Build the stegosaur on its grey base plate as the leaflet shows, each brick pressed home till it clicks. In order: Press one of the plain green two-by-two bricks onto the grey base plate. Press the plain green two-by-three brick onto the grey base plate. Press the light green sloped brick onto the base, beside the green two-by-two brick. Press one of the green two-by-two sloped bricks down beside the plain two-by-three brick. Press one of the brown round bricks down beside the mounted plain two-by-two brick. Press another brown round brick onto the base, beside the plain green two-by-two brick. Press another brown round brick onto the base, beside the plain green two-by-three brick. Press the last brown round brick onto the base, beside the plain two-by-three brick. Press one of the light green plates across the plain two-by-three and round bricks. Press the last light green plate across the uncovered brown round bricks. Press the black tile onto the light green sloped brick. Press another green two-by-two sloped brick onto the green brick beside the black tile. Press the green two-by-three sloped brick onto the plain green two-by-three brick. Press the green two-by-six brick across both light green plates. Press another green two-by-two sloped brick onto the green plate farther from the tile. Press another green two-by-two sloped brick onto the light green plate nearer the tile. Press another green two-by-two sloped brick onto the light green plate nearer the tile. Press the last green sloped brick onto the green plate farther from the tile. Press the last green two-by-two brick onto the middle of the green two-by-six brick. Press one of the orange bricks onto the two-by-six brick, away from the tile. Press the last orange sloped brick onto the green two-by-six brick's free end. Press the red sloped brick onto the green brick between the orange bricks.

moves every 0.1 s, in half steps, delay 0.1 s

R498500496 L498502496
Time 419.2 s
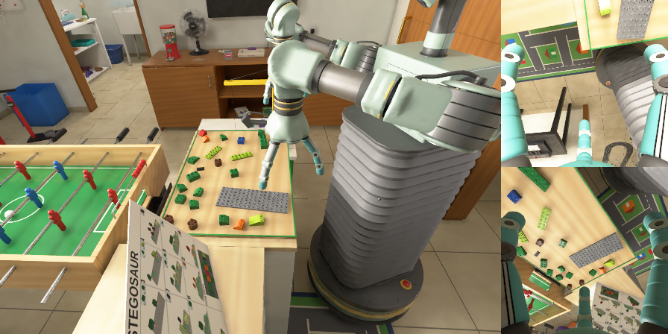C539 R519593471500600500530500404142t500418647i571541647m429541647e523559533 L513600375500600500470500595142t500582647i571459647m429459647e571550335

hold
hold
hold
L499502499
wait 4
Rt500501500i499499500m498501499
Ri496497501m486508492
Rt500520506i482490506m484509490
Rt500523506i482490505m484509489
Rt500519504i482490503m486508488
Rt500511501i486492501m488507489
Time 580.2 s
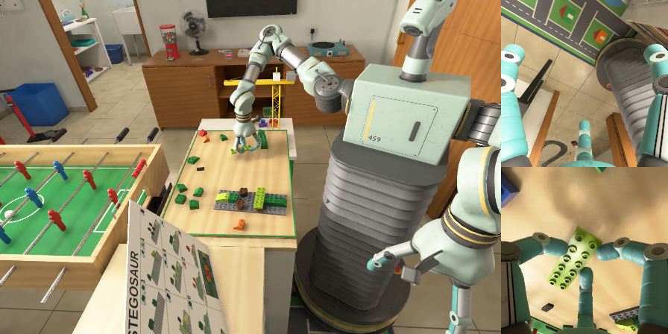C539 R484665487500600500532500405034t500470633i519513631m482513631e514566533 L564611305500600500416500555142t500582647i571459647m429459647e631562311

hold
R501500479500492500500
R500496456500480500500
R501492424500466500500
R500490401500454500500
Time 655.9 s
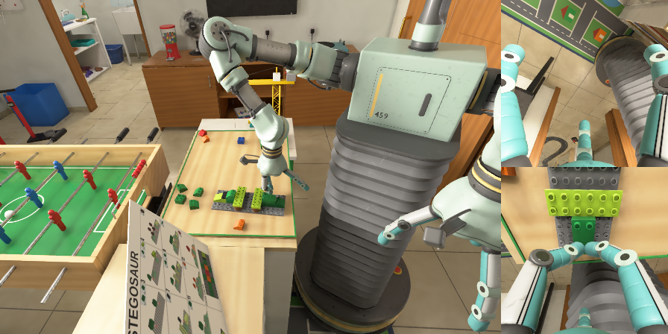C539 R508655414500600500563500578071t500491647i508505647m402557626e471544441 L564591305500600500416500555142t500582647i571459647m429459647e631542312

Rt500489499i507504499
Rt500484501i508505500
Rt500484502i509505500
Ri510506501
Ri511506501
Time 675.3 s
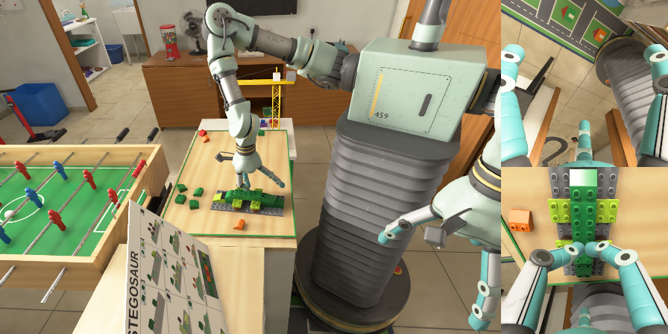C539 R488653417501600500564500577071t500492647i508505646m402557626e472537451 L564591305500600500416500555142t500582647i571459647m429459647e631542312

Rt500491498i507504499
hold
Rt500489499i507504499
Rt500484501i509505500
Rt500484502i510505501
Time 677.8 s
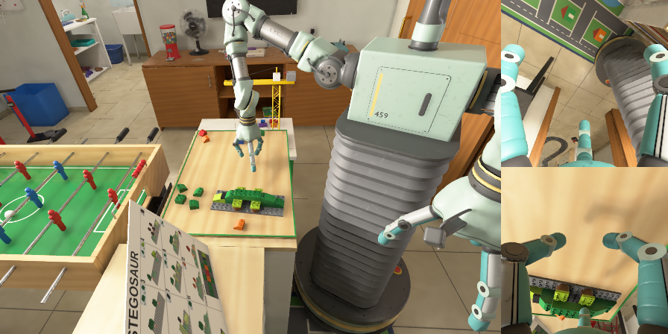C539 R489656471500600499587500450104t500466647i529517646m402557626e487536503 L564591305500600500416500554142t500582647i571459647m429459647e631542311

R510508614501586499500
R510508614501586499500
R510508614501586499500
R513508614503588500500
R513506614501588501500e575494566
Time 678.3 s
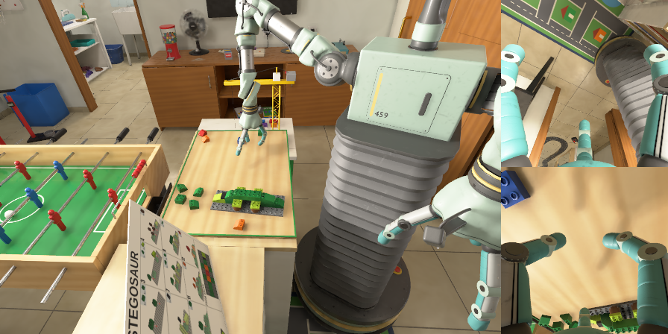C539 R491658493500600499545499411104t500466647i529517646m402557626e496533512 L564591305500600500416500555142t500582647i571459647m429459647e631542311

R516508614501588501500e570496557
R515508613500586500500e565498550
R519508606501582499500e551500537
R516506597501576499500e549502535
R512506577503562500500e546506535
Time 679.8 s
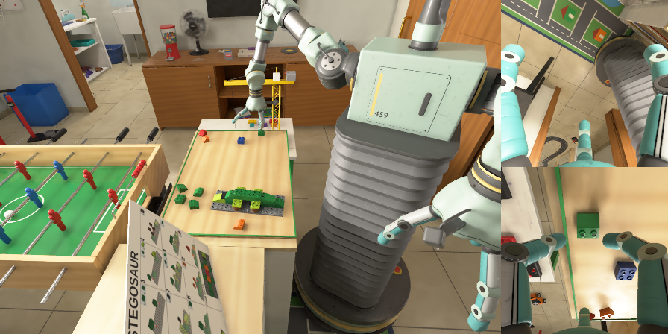C539 R497660534500600500443500418104t500466647i529517646m402557626e517535529 L564591305500600500416500554142t500582647i571459647m429459647e631542311

R505520486503500500500
R507532484e480526501
R504538487e486530506
R501536490e495532511
R501528493500498500500e502526513
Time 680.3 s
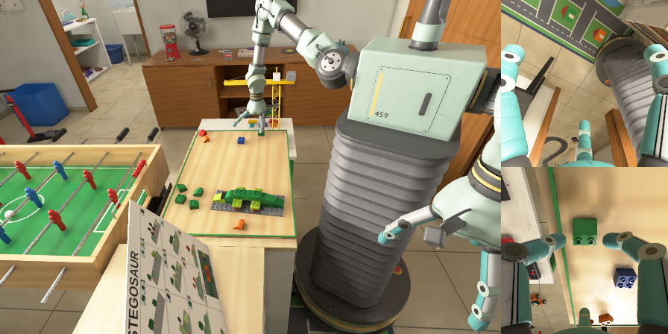C539 R498665533500600500443500418104t500466647i529517646m402557626e511537527 L564591305500600500416500554142t500582647i571459647m429459647e631542312

R501516493
hold
hold
hold
hold
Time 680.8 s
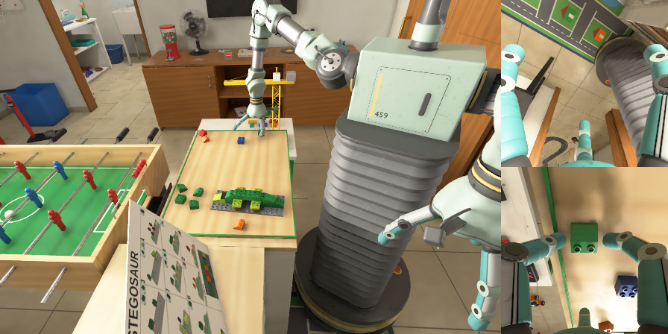C539 R498668533500600500444500417104t500466647i529517646m402557626e508541527 L564591305500600500416500554142t500582647i571459647m429459647e631542312

hold
hold
R504500493
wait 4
Rt500509500i492495500
hold
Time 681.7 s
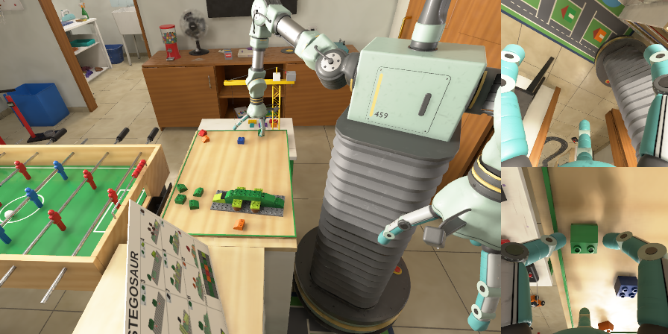C539 R498668533500600500444500417104t500466647i529517647m402557626e508540526 L564591305500600500416500555142t500582647i571459647m429459647e631542312

Ri494496500
hold
Rt500504499i497498500
Rt500507497i496497499
Rt500508496i495496499
Rt500508497i495495498
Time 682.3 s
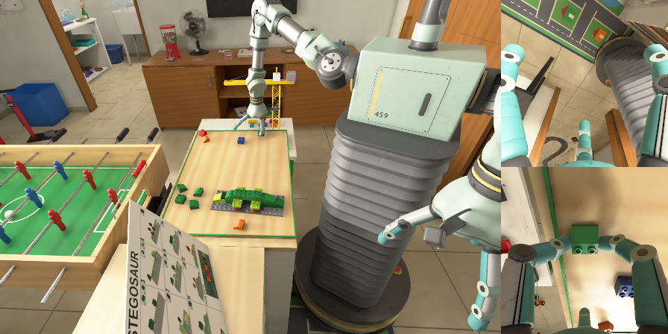C539 R498668533500600500444500417093t500476646i522514647m402557626e508540526 L564591305500600500416500555142t500582647i571459647m429459647e631542312

Rt500506498i494493497
Rt500504499i493491496
hold
hold
R501490493
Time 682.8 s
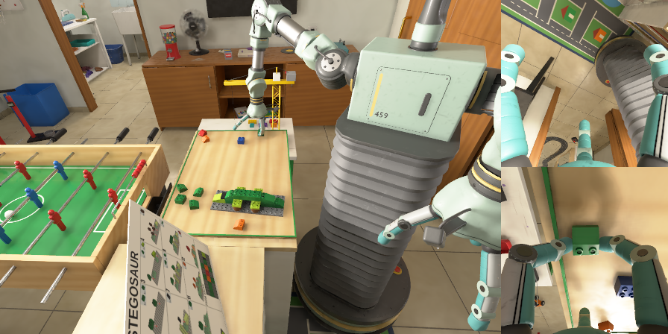C539 R498668533500600500444500417092t500477646i522514647m402557626e508540526 L564591305500600500416500555142t500582647i571459647m429459647e631542312

R501478493
R501464493
R503456494
R501458496
R500466494
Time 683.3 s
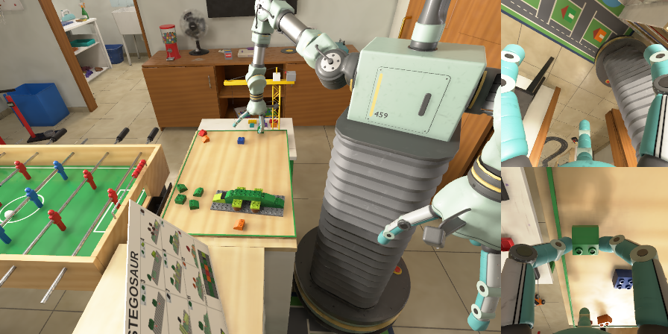C539 R498663533500600500444500417092t500476646i521514647m402557626e512536527 L564591305500600500416500555142t500582647i571459647m429459647e631542312

hold
R500492494
hold
hold
hold
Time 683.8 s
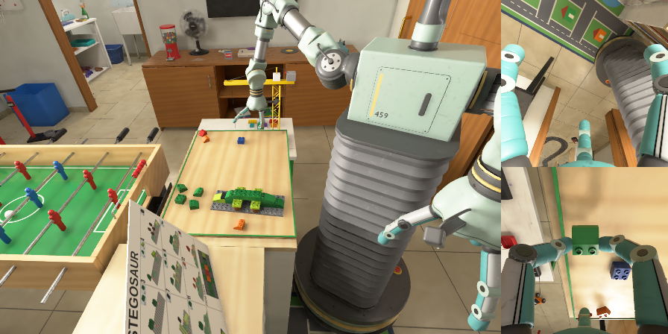C539 R498659533500600500444500417092t500476646i521514647m402557626e516533528 L564591305500600500416500555142t500582647i571459647m429459647e631542312

R491498472501492501500
R479496447501482501500e474492481
R465492415501470499500
R460492391501462499500e439486448
R460490374500456500500e465494470
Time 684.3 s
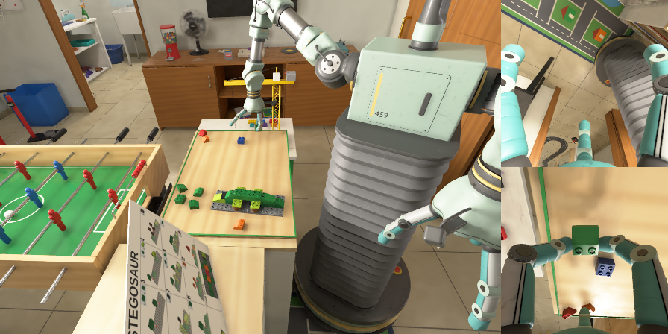C539 R494658525500600501453501411092t500476646i521514647m402557626e510531523 L564591305500600500416500554142t500582647i571459647m429459647e631542312

R462490365499452501500e487504490
R465488357499448501500e487512496
R469488350500444500500
R473488342500442500500
R478486337500442500500
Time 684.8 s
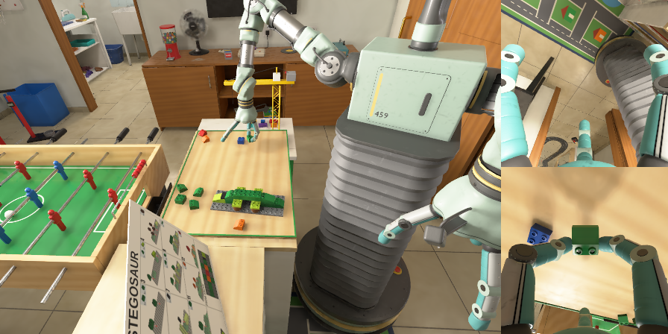C539 R486655495500600501489501401092t500476646i521514647m402557626e501532517 L564591305500600500416500555142t500582647i571459647m429459647e631542311

R485486335500442500500
R495486336500442500500
R505486337500442500500e441556461
R512486336500442500500
R520486342500444500500
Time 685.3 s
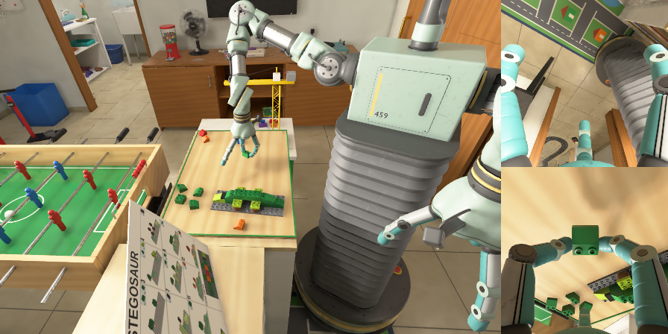C539 R484652461500600501532501405092t500476646i521514647m402557626e488543509 L564591305500600500416500555142t500582647i571459647m429459647e631542312

R524488352499448501500
R526488365499452501500
R529490376499458501500
R532494387500462500500e478676433
R531506406500466500500e485628425
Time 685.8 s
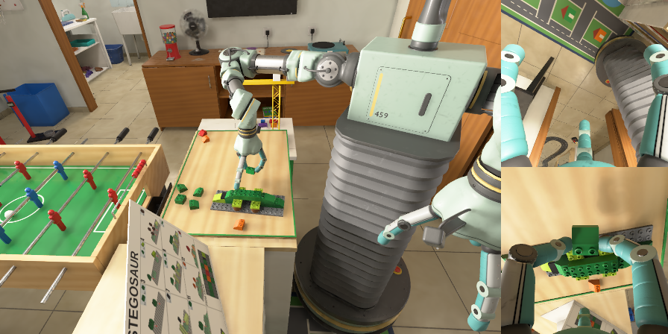C539 R490649432500600500564500423092t500476646i521514647m402557626e476577499 L564591305500600500416500555142t500582647i571459647m429459647e631542311

R528518424500470500500e489576430
R518530451503478500500
R509534473
R504526490500494500500
hold
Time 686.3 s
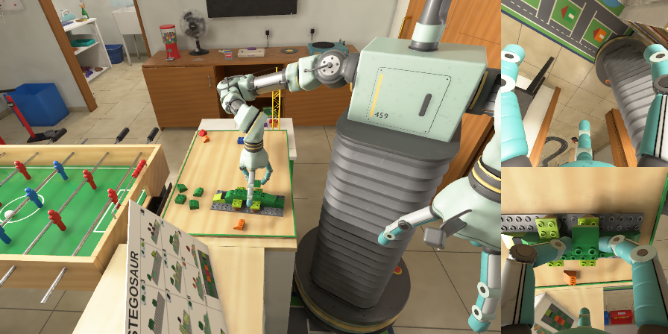C539 R494653420500600501577501436092t500476646i521514647m402557626e474598484 L564591305500600500416500554142t500582647i571459647m429459647e631542312

R500506497
hold
hold
hold
hold
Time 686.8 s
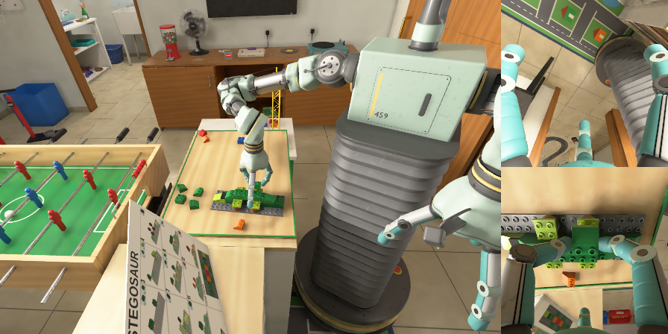C539 R494654420500600501577500436092t500476646i521514647m402557626e474599484 L564591305500600500416500555142t500582647i571459647m429459647e631542312

R504500496503502500500
R507502496504502498500
R505512494
R503522494
R500528494
R500526494
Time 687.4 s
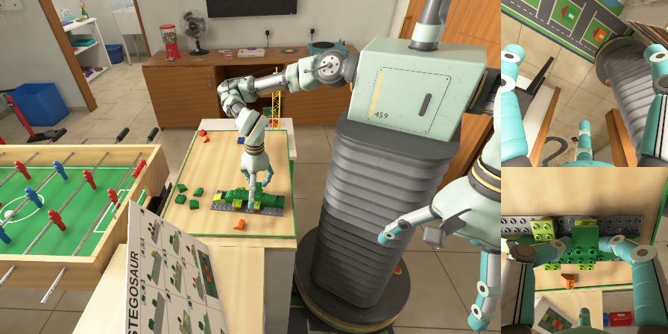C539 R495655420501600502577501436092t500476646i521514647m402557626e474600483 L564591305500600500416500555142t500582647i571459647m429459647e631542312

R500520494
R500512492
R500508492
R500506494
R498508496
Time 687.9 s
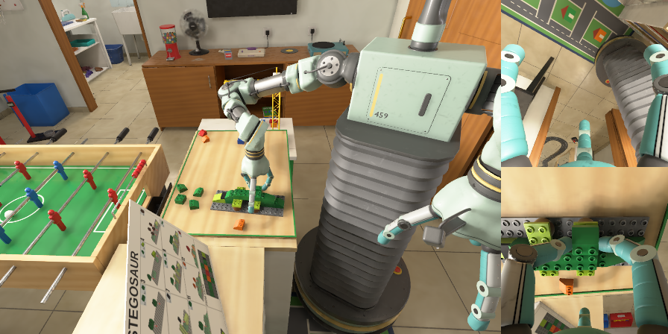C539 R495659419501600502577501436092t500476646i522513647m402557626e474602483 L564591305500600500416500555142t500582647i571459647m429459647e631542312

R500508497
R501508496
hold
R503508494
hold
hold
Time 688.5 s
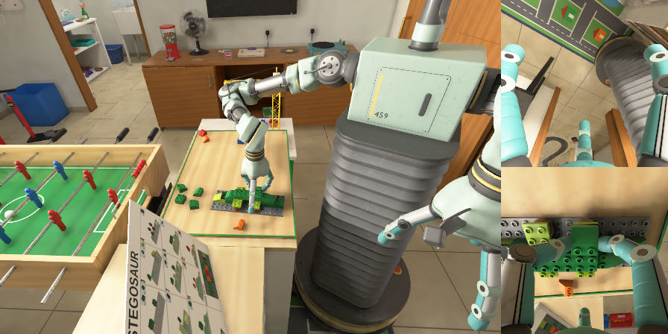C539 R495660419501600502577501436092t500475646i521512646m402557626e475603483 L564591305500600500416500555142t500582647i571459647m429459647e631542312

R500508497
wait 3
R501506496
R503506497500498500500
hold
hold
R503508497
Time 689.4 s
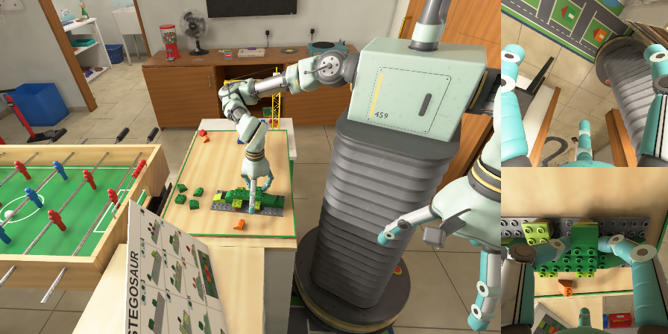C539 R495660419501600502577501437092t500475646i521513646m402557626e475603483 L564591305500600500416500555142t500582647i571459647m429459647e631542312

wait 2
R503508497t500488500i510506500
Rt500485499i508505499
Rt500485499i508505498
Rt500496500i505503500
Rt500503501i502501501
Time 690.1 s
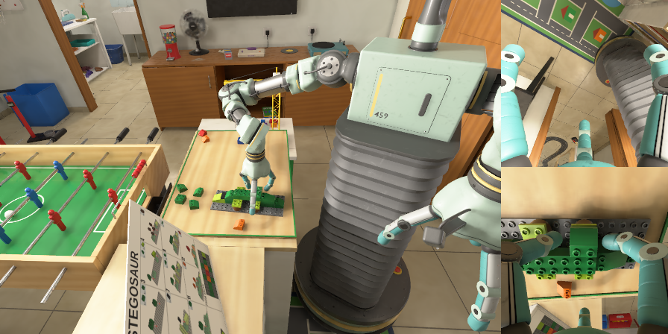C539 R495661419501600502577501437108t500460645i529517645m402557626e475603483 L564591305500600500416500555142t500582647i571459647m429459647e631542312

Rt500506501i500500502
Ri499499501
hold
hold
R500490497
R500478497
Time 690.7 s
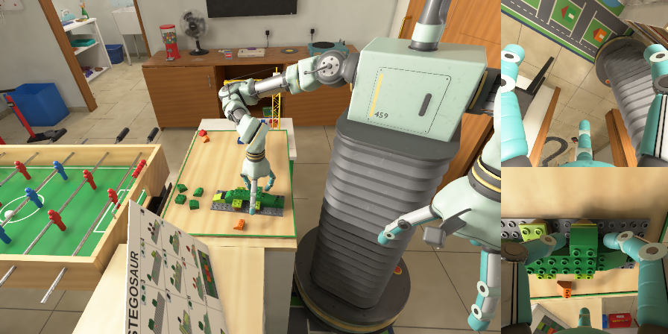C539 R495661419501600502577501437105t500466646i530517646m402557626e475603483 L564591305500600500416500555142t500582647i571459647m429459647e631542312

R500468497
R501466499499500501500
R503474503
R503484506497500500500
R502494504
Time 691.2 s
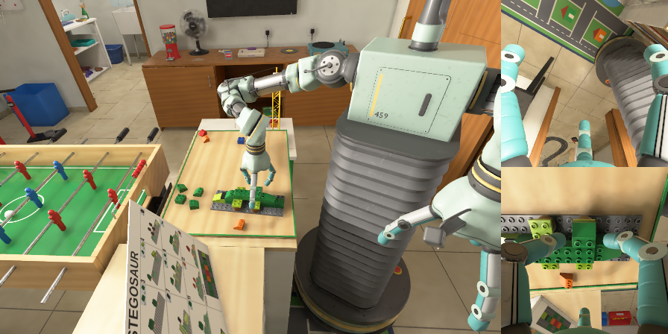C539 R495654420500600501577501437105t500466646i530517646m402557626e474599484 L564591305500600500416500555142t500582647i571459647m429459647e631542312

hold
hold
hold
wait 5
Rt500510503i493496502
Rt500507504
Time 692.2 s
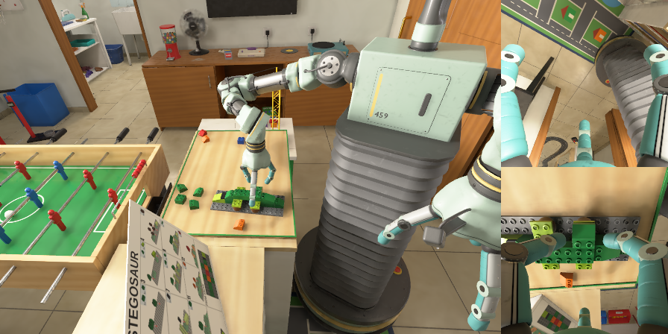C539 R495654421500600500577500437105t500466646i530517646m402557626e474598485 L564591305500600500416500555142t500582647i571459647m429459647e631542312

Rt500510502i493496502
Rt500515498i493496501
Rt500517497i492495501
Rt500513497i491494499
Ri489494498
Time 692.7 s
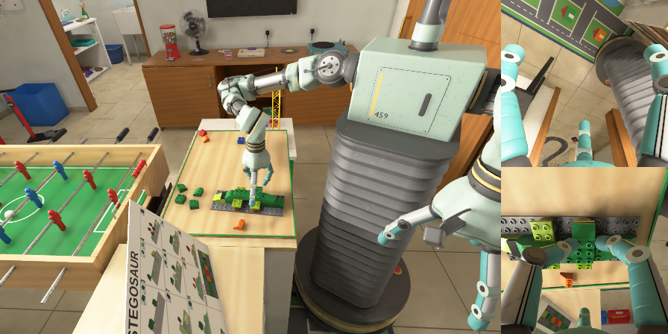C539 R495654421500600500577500437084t500486648i519512649m402557626e474598485 L564591305500600500416500555142t500582647i571459647m429459647e631542312

Ri490494497
hold
Ri497498499
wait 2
R499508499
R499514499499500501500
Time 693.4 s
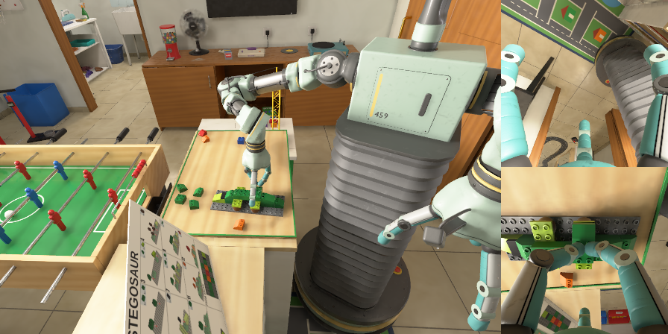C539 R495654421500600500577500437071t500492646i508505647m402557626e474599485 L564591305500600500416500555142t500582647i571459647m429459647e631542312

R499522499
R500526500
R500530503
R502536504i500499501
R500534503t500498501i501498501
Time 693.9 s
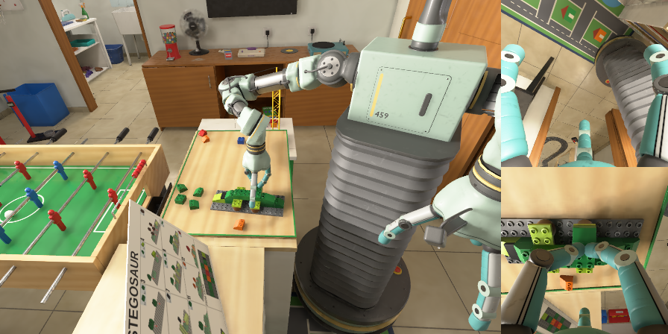C539 R495656421500600499577500436069t500493646i506505646m402557626e475599486 L564591305500600500416500555142t500582647i571459647m429459647e631542312

R500534503t500497503i502497503
Rt500496504i503495502
Rt500495505i503493502
R500534503t500494504i505493502
R500534503
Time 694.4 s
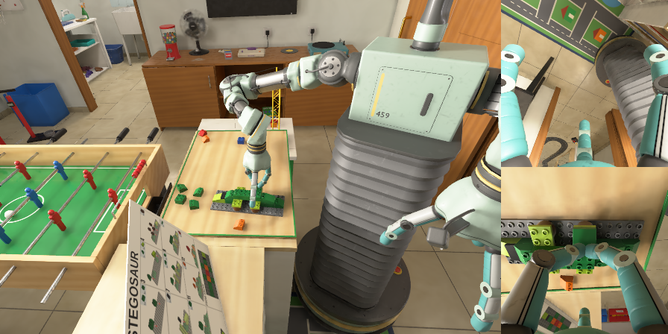C539 R496656422499600499577500437068t500494646i505505646m402557626e475598487 L565591305500600500416500554142t500582647i571459647m429459647e631542312

R500530500
R497522497
R497514494
R497502492
R497492492
R497484494t500500498i500501499
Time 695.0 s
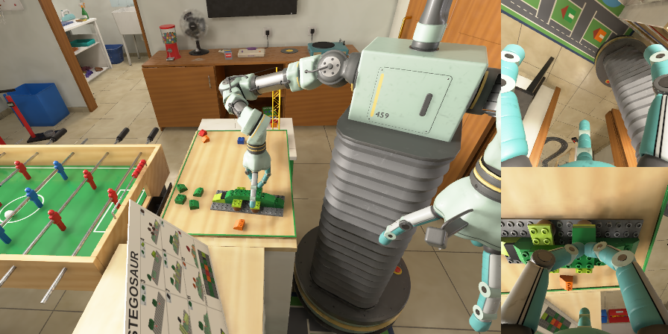C539 R495656421499600499577500436070t500492647i507503647m402557626e475599486 L564591305500600500416500555142t500582647i571459647m429459647e631542312

R500484497t500504495
Rt500503497
Rt500501500
hold
hold
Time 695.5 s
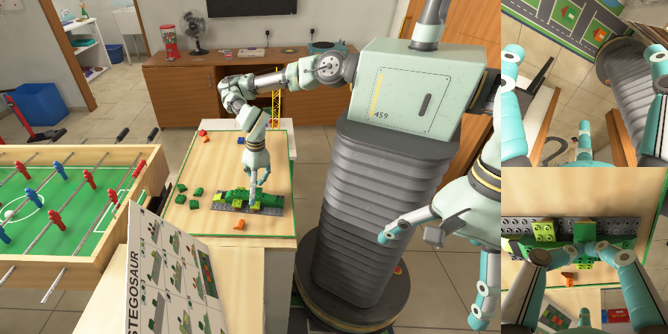C539 R495653421500600500577500437071t500492646i508504647m402557626e474598486 L564591305500600500416500555142t500582647i571459647m429459647e631542312

hold
R500502494t500491498i507504500
hold
Rt500488499i507504499
Rt500484502i507504499
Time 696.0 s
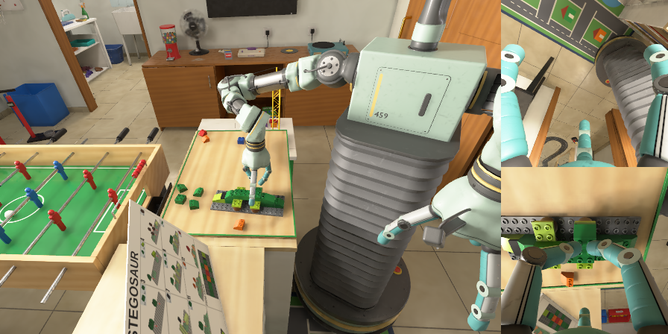C539 R495653421500600500577500437078t500485645i512507646m402557626e474598486 L564591305500600500416500555142t500582647i571459647m429459647e631542312

Rt500484502i508505499
Ri510506500
Ri511507501
Ri509505501
Ri505503501
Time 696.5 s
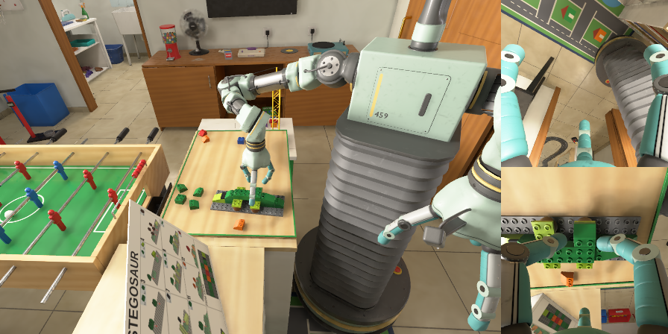C539 R495653421500600500577500437100t500467647i524514646m402557626e474598486 L564591305500600500416500555142t500582647i571459647m429459647e631542312

hold
hold
R487492493503510500500
R470486491504520498500
R437490488507534498500
R408500484508548497500
